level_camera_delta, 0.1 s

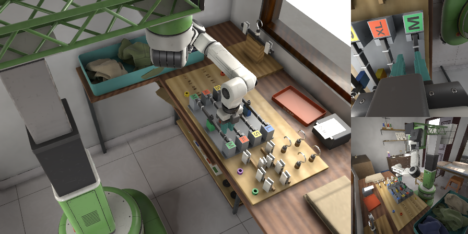R 195 1103 911, 0 100 0, -88 0 -48, 22. Base. Camera 1223, -1 75 66, 100 2 0

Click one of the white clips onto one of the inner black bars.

R532506460500498500512 B500500500
